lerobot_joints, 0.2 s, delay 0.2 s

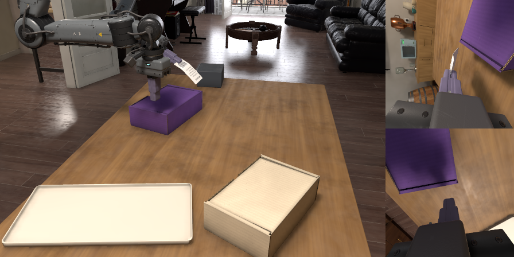R joints -18 4 -16 116 -13 -97 -60, 307 -144 144, 1 0 -100, 100 -2 1, 0. L joints -36 25 -60 112 69 -3 -81, 210 151 164, 88 12 -47, -46 -6 -88, 0. Torso joints 646. Base. Camera 902 -964 552, -43 77 -46, 87 49 -1
{"right_j1.pos": -17.9, "right_j2.pos": 3.7, "right_j3.pos": -15.8, "right_j4.pos": 115.6, "right_j5.pos": -12.6, "right_j6.pos": -97.4, "right_j7.pos": -60.4, "right_grip.pos": 0, "left_j1.pos": -36.2, "left_j2.pos": 25.0, "left_j3.pos": -59.7, "left_j4.pos": 111.6, "left_j5.pos": 69.1, "left_j6.pos": -3.4, "left_j7.pos": -80.8, "left_grip.pos": 0, "t1.pos": 645.5, "forward.pos": 0.0, "left.pos": 0.0, "turn_left.pos": 0.0}

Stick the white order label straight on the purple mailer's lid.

{"right_j1.pos": -17.9, "right_j2.pos": 3.6, "right_j3.pos": -15.7, "right_j4.pos": 115.7, "right_j5.pos": -12.6, "right_j6.pos": -97.4, "right_j7.pos": -60.5, "right_grip.pos": 0, "left_j1.pos": -31.5, "left_j2.pos": 13.2, "left_j3.pos": -64.9, "left_j4.pos": 103.9, "left_j5.pos": 67.8, "left_j6.pos": -2.7, "left_j7.pos": -88.4, "left_grip.pos": 0, "t1.pos": 645.5, "forward.pos": 0.0, "left.pos": 0.0, "turn_left.pos": 0.0}
